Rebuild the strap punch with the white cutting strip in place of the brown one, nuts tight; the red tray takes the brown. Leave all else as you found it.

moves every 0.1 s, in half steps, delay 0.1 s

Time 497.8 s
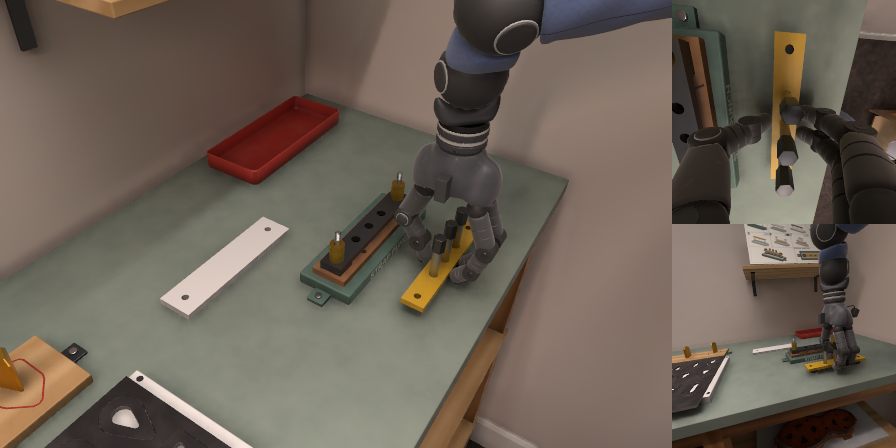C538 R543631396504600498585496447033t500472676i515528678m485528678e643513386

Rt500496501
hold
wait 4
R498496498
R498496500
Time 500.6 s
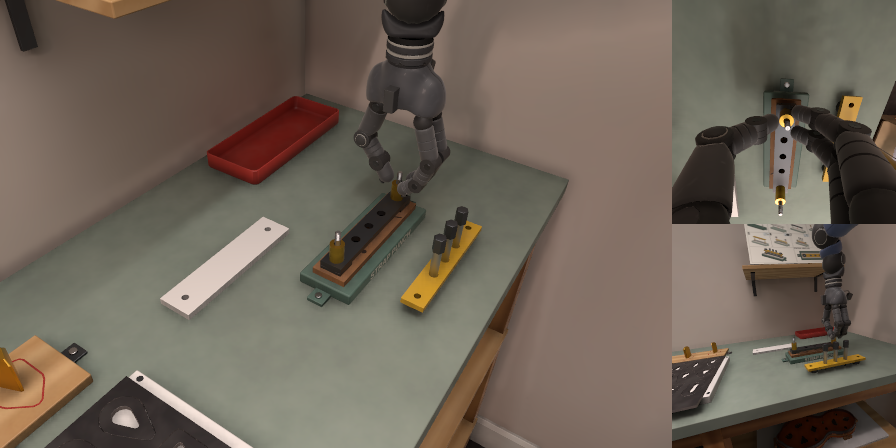C538 R528620426502600499585498447017t500481675i515520677m485521677e626508385

Rt500502502i500497501m500497501
hold
Rt500503501i500497501m500496501
Rt500504500i500495500m500495500
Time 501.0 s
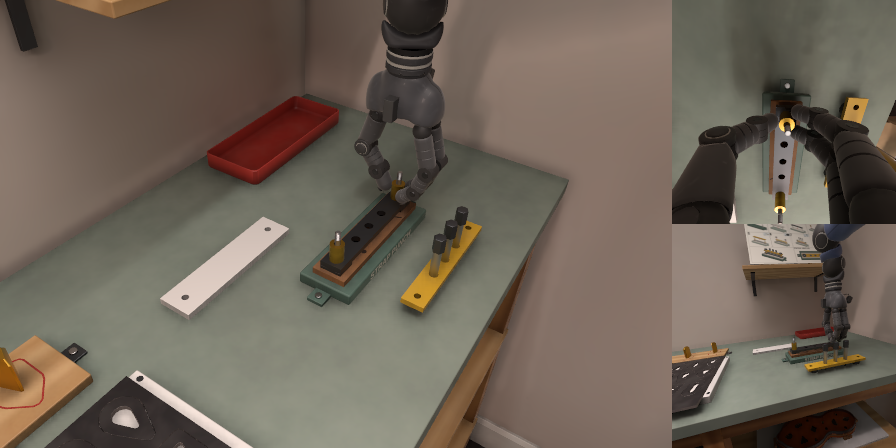C538 R528622426501600500585499447015t500481677i515518678m485519678e626510386

Rt500506498i500496499m500495499
Rt500516493i500489495m500489495
Rt500520490i500486493m500485493
Rt500517492i500488495m500487495
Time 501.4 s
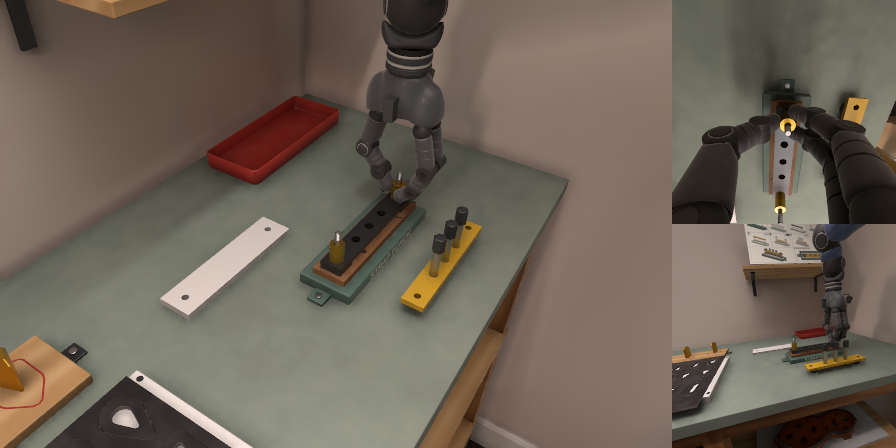C538 R528622426501600500585499447006t500486676i515514677m485514677e626510386

Rt500517492i500488495
R500494496t500519491i500486495m500486495
R500478496
R500460496
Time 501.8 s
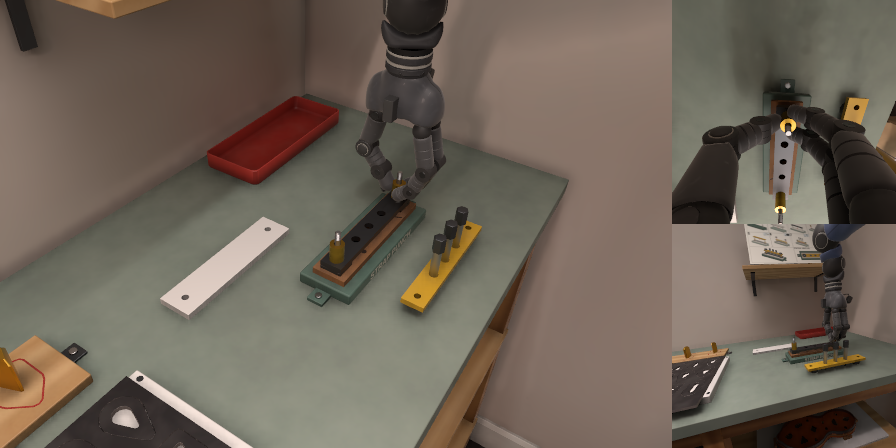C538 R528622426501600500585499447005t500486675i515513677m485513677e626510386

R500446496t500518492i500488495m500488495
R500444496
R500452496t500516493i500489496m500489496
R500466498t500515493i500490496m500490496
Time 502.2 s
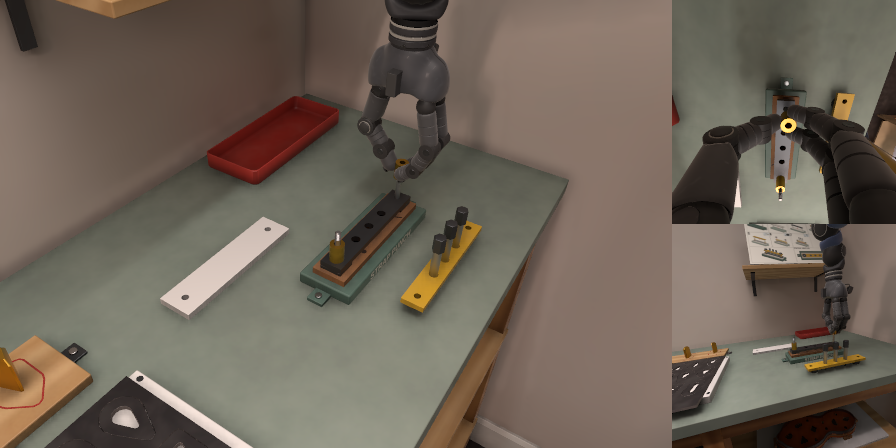C538 R528611426501600500585499447004t500486675i515513677m485513677e627506383

Rt500514494
R498492498i500490496m500491496
Rt500513494i500491496
Rt500513495i500491497
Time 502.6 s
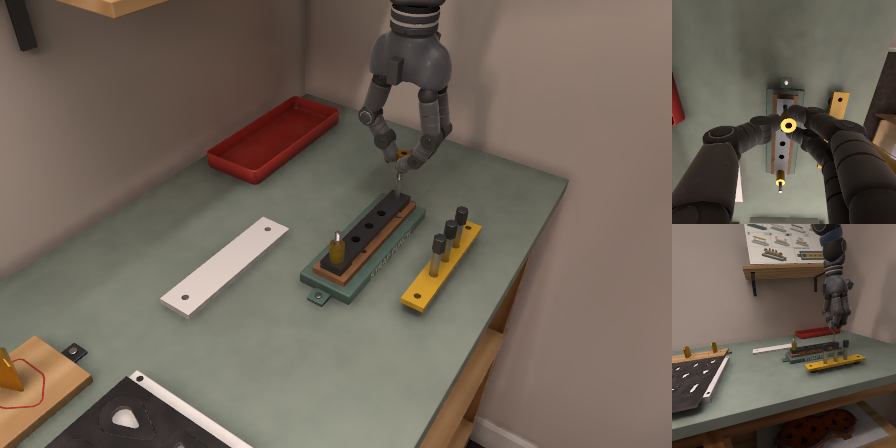C538 R528609426501600500585499447005t500486676i515514677m485513677e626505382

R502494498t500512495m500492497
R512488501
R523486507498500498500e508496497
R543514513e518508504
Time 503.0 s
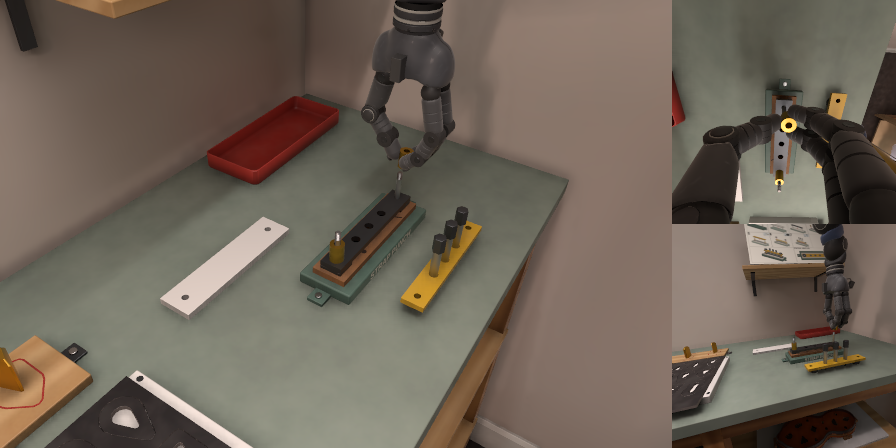C538 R529607427501600500585499447005t500486676i515514677m485514677e627504382

R558552519498500496500t500511495i500492497m500492497e530528518
R568576522498500496500m500493497e535542526
R564578523498500496500t500510496e531544526
R545568513498500496500i500493497e522538521
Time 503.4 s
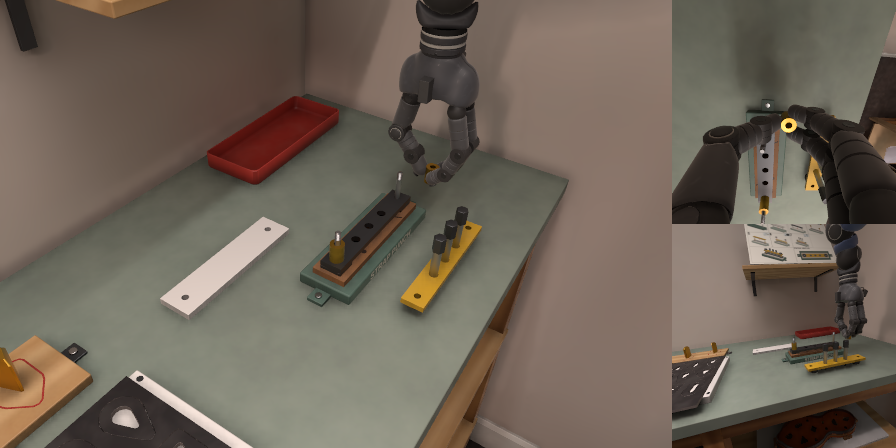C538 R542619431504600498585495447005t500486676i515514677m485514677e633508384

R528558505e510534519
R512542499e502526516
R504528498e499520512
R500514498t500505497i500496498m500496498
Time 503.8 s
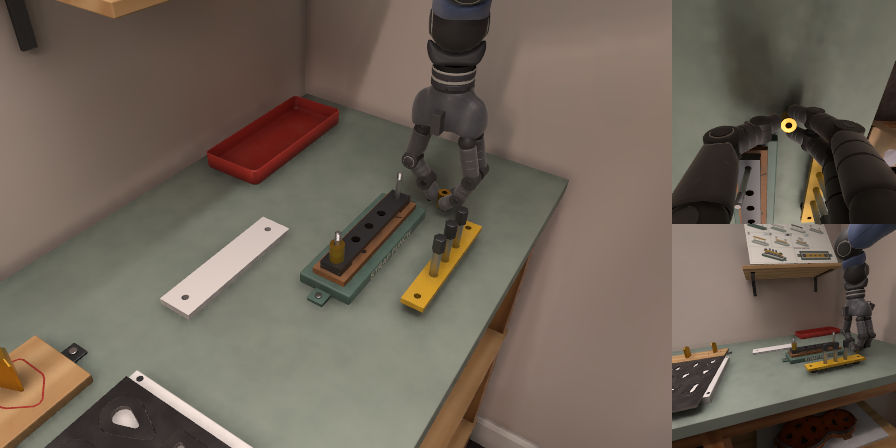C538 R547631433506600497585494447005t500486676i515514677m485514677e637514387

Rt500497500i500503500m500503500
Rt500491501i500507501m500507501
Rt500490501i500508501m500508501
Ri500507501m500508501
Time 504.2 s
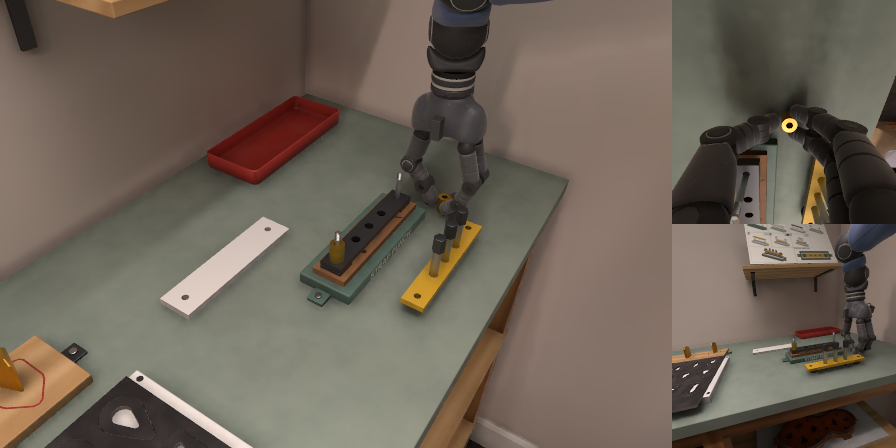C538 R547632433506600497585494447014t500481676i515518678m485518678e637515388

Rt500497500i500505500
Ri500504500m500504500
hold
hold
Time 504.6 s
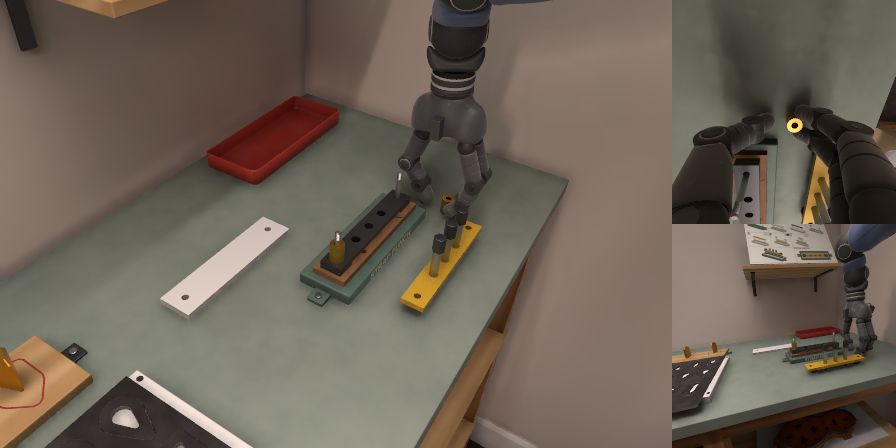C538 R547632433506600497585494447026t500476677i515524678m485524678e637515388

Ri500500501
Ri500499500m500499500
Ri500498500
Ri500498500m500498500
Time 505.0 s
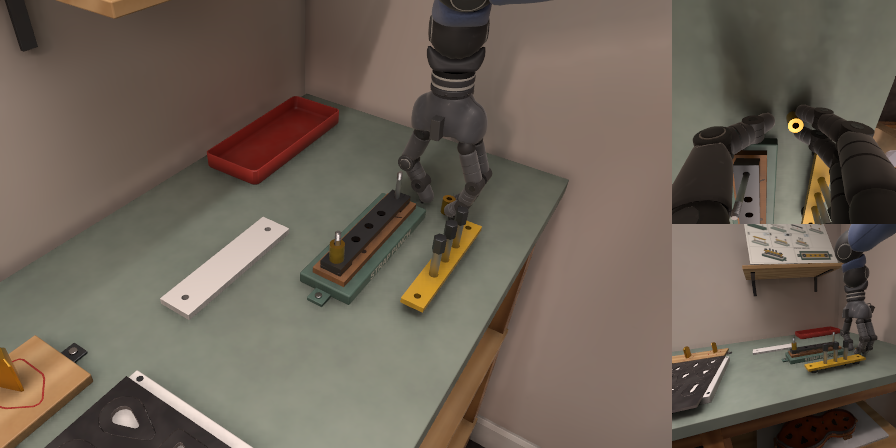C538 R547632433506600497585494447026t500476676i515524678m485525678e637515388

Ri500498500m500498500
Ri500498500m500498500
Rm500498500
hold
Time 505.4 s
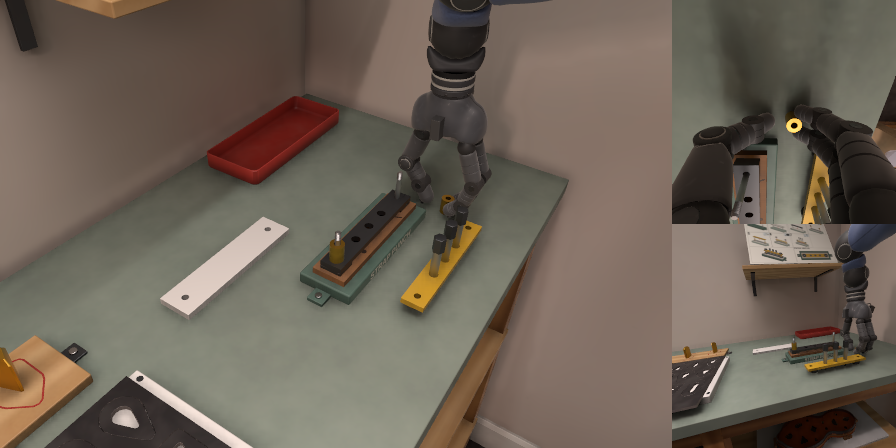C538 R547632433506600497585494447024t500476676i515523678m485523678e637515388

R500494498i500499500
R500478498m500499500
R498454496
R496426496
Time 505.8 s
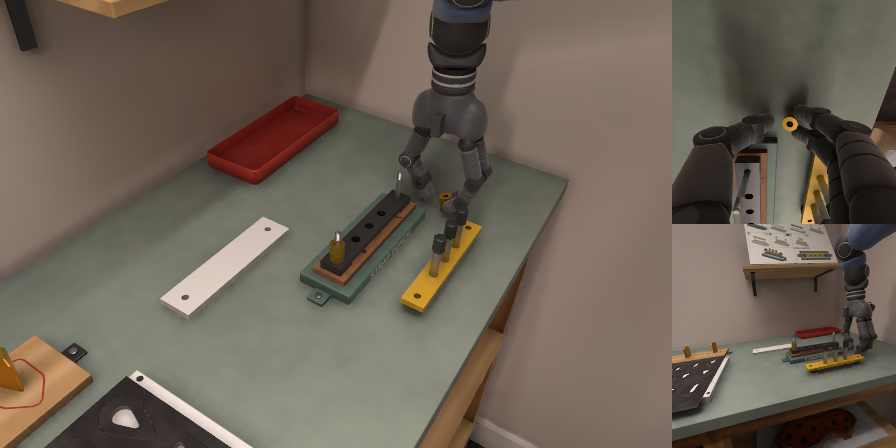C538 R547630433506600497585494447023t500476676i515522678m485522678e637515388

R493408491e493462477
R475414473m500501500e483460476
R455432451502500500500i500501500e474466481
R439458435e469478490
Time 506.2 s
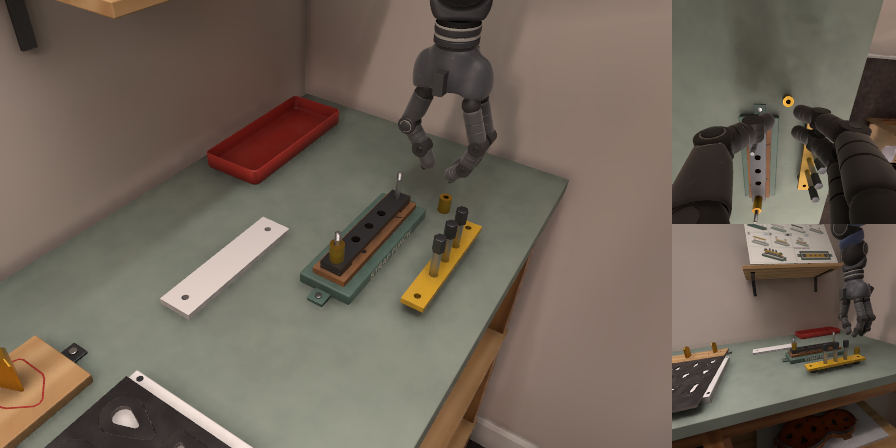C538 R543613429505600498585495447023t500476676i515521678m485522678e636507383

R432474428500500502500e464486494
R428482425e462490498
R430482424500500502500e462490498
R428480423e460490496
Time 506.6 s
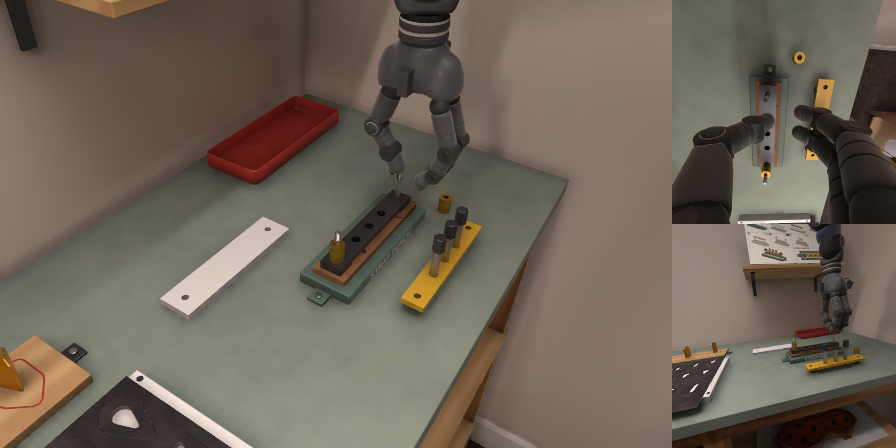C538 R529608415504600498585496447024t500476676i515522678m485522678e629502380

R428482423500500502500t500499500m500501500e456490495
R428482423500500504500e456490495
R430486426e456494497
R437508433500500502500e455506503
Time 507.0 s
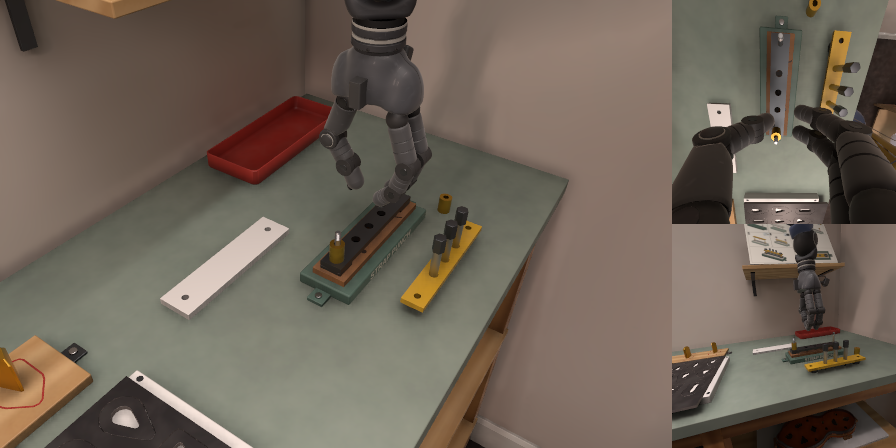C538 R514605399503600499585497447025t500476677i515522678m485523678e619499378

R446534444500500502500e458518513
R470560466e475532523
R489572487500500502500e488540531
R500562496e499538528
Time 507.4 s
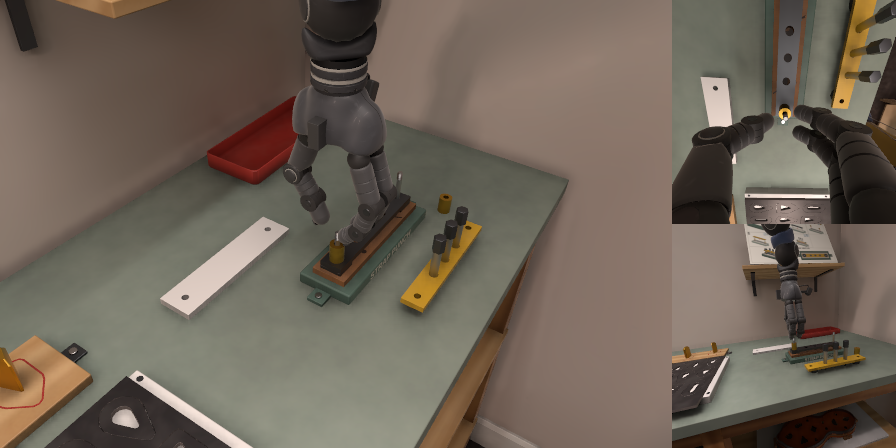C538 R505613390502600499585498447025t500475677i515522678m485523678e610501379

R502542496t500504500i500496500m500495500e500528520
R500520496t500505500i500495500
R500506498i500495500m500495500
Rt500505500i500495500m500495500
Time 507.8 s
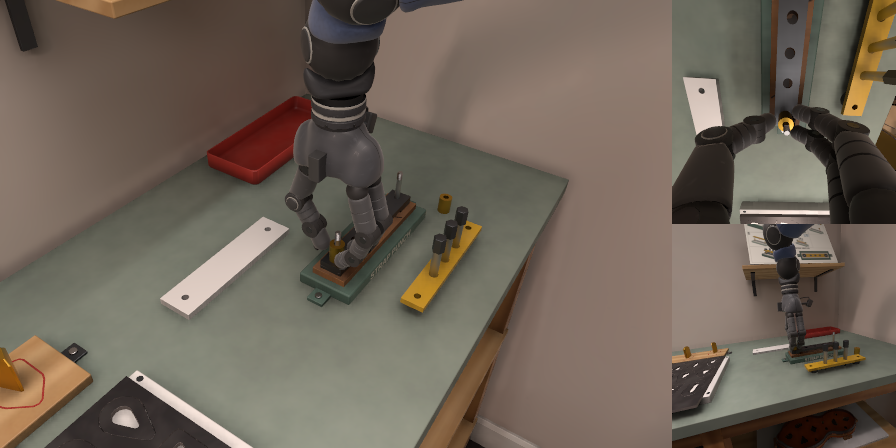C538 R505622390502600499585498447018t500479677i515519678m485519678e610506383

R500498498t500505500i500495500m500495500
Rt500502500i500499500m500499500
Rt500507497i500494498m500494498
Rt500516492i500487494m500487494
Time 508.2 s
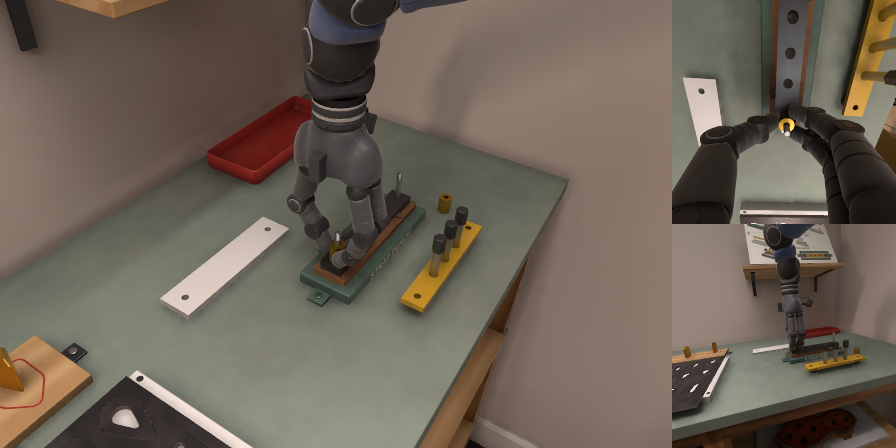C538 R505622390501600499585498447011t500482677i515516678m485516678e610506383

Rt500521489i500483492m500482492
Rt500519491i500486494m500484493
Rt500520491i500485494m500485494
R500494496t500522489i500484493m500483493
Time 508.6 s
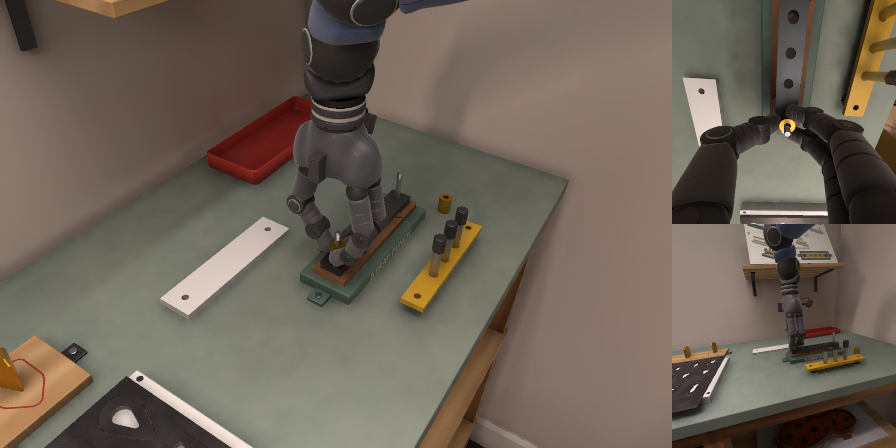C538 R505622390501600499585498447005t500485675i515512676m485512677e610506383

R500478498
R500460498m500484493
R500446496t500521490i500485494m500485493
R500444496
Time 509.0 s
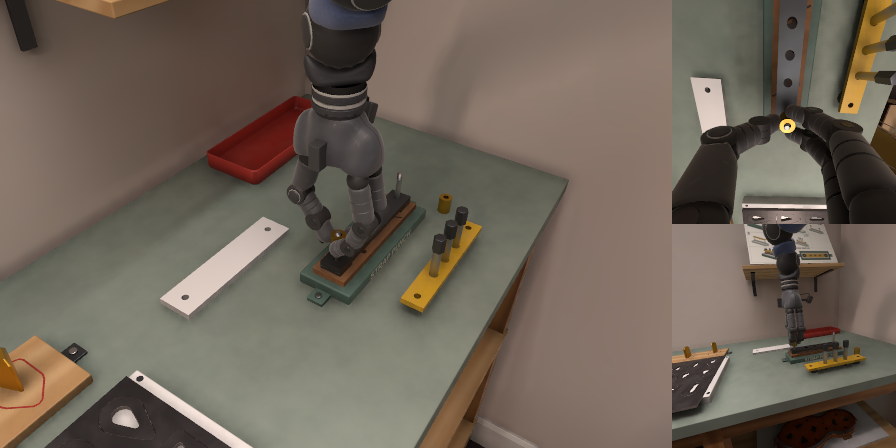C538 R505617390501600499585498447004t500485675i515511676m485512677e610505382

R500452498t500519491i500487494m500486494
R500468496e499484488
R498484498t500518492i500487494m500487494
Rt500517492
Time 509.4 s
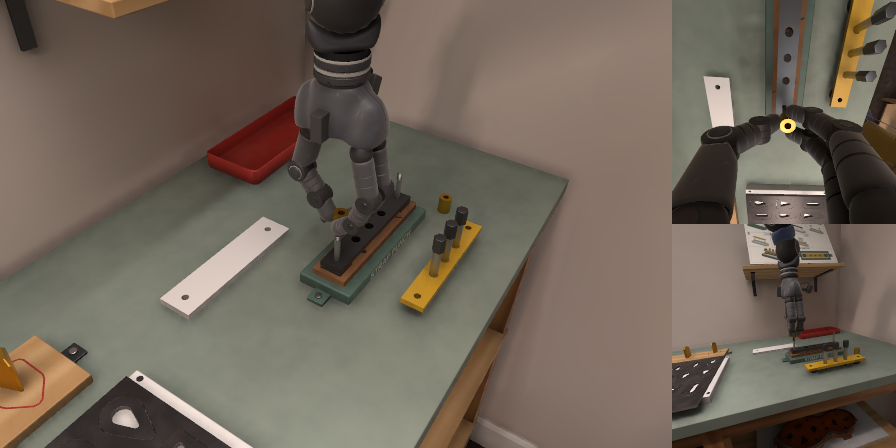C538 R505609390501600499585498447004t500486675i515511677m485512677e612500379

Ri500488495
Rm500487495
R499494494
R494486485
R487486474500500498500
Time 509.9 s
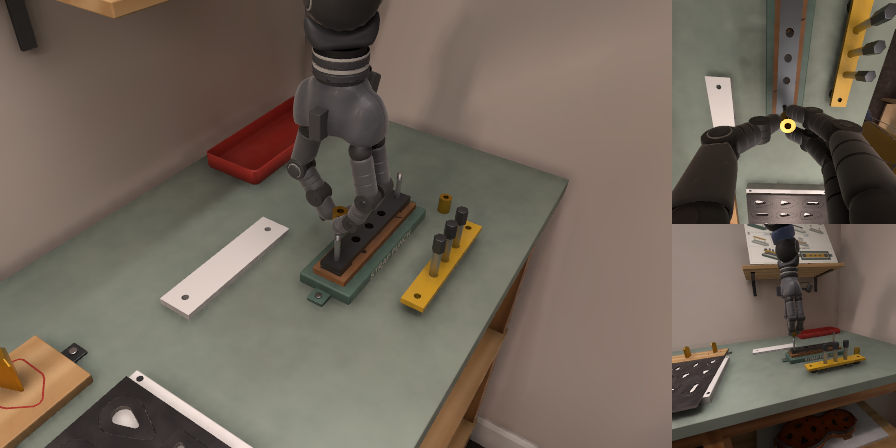C538 R505609390501600499585498447004t500486675i515512677m485513677e611500379

R476516459498500498500
R466554444496500496500t500516493m500488495
R465576440496500496500
R465578440e443536520
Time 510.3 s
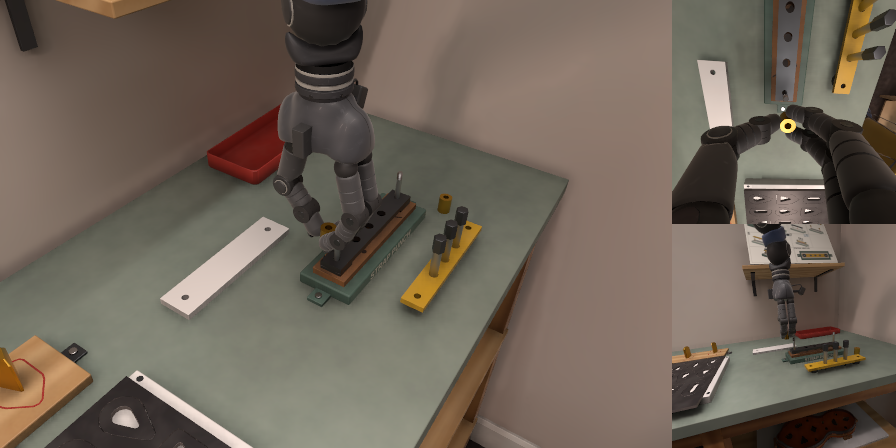C538 R500612382503600498585496447004t500486675i515512677m485513677e605501379

R477570455498500498500e458532517
R487556470
R495542487t500515493i500489495
R499530494
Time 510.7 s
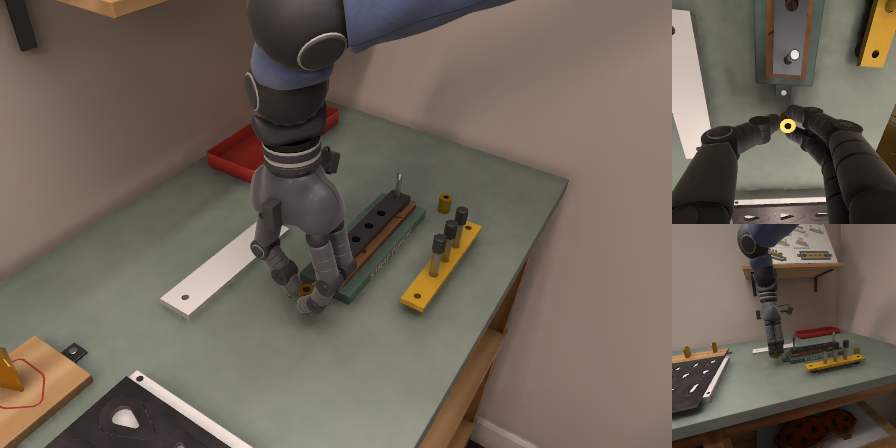C538 R495628373506600497584493447004t500486675i515511677m485513677e595507382

R500516498t500509496i500494497m500493497
Rt500499500i500503500m500502500
Rt500492501i500509501m500508501
Rt500491502i500510502m500509501
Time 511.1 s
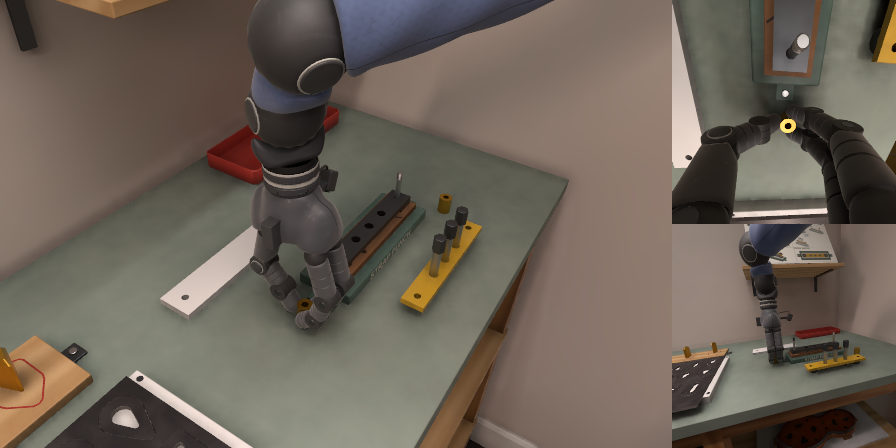C538 R495632373505600497585494447006t500485675i515513677m485514677e594510384

Rt500491502i500510502m500509501
Rt500496501i500508501m500506500
Rt500499500m500504500
hold
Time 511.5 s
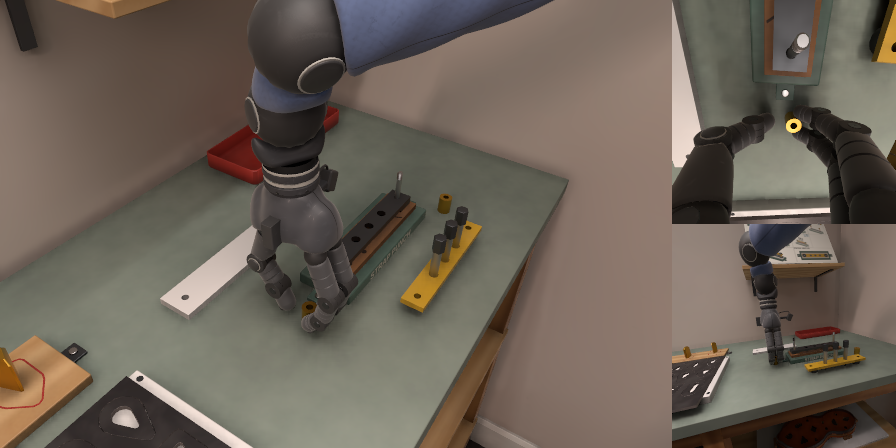C538 R495632373505600497585494447025t500476677i515523678m485523678e594510384

hold
hold
Ri500499500m500499500
R498486498m500498500
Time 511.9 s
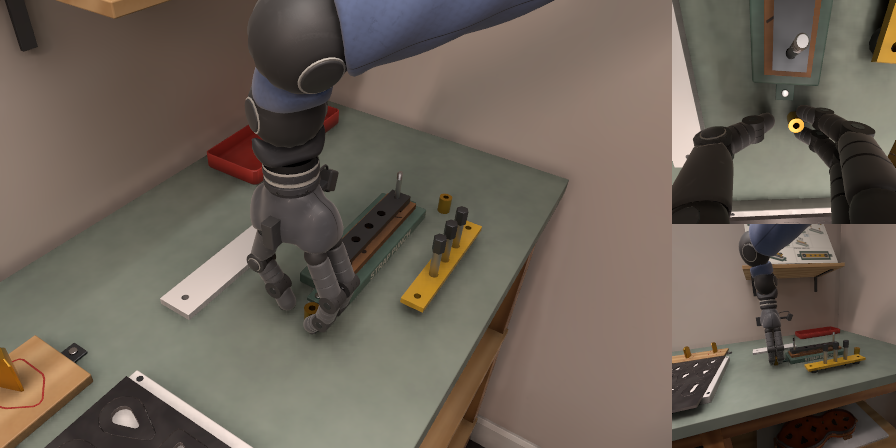C538 R495632373505600497585494447027t500476677i515526678m485525678e594510384

R498468498i500498500
R502442500i500498500m500498500
R506418505i500498500m500498500e521462476
R516416522t500502499i500498499m500498499e533462478
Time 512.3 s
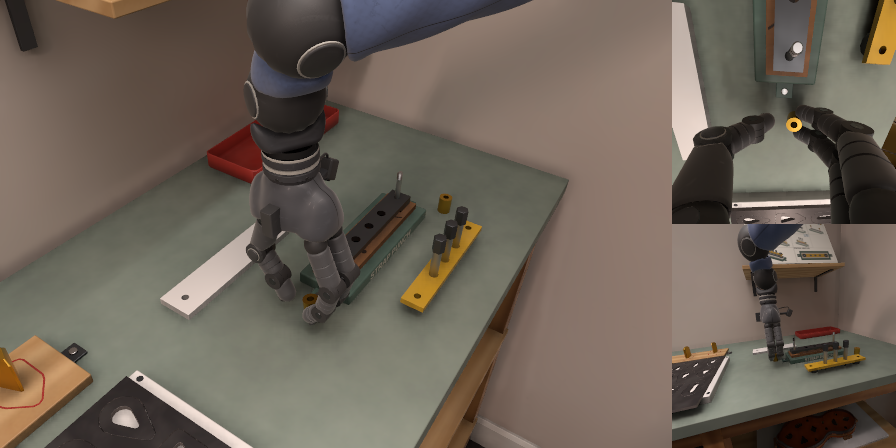C538 R495627373505600497585494447025t500476677i515524678m485524678e596507382

R533434548502500502500t500501500i500498500m500498500e546476489
R546460572t500502499i500498499m500498499e556492500
R553476580502500502500t500505499i500496499m500496499e556500504
R553480582t500502500i500498500m500499500e554502506
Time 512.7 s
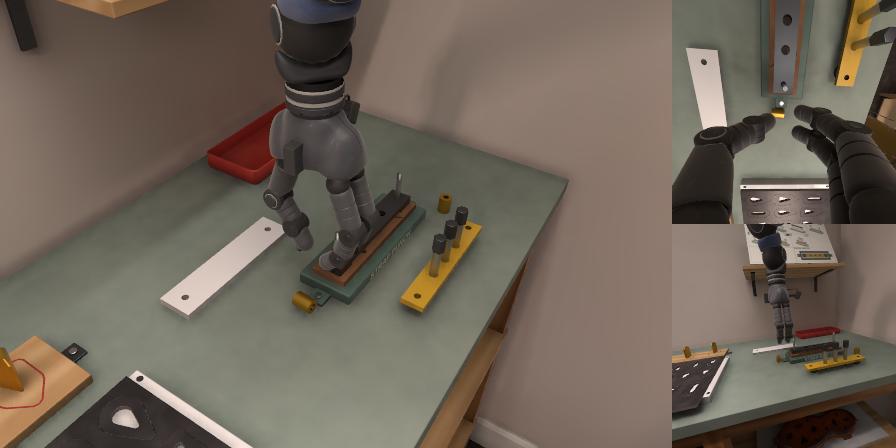C538 R501613382504600497585495447022t500477676i515522678m485522678e605501379

R553480580504500502500t500505499i500496499m500496499e552504506
R550492576t500498501i500500501m500501501e545510509
R547516568e538522516
R535542550502500500500e524528521
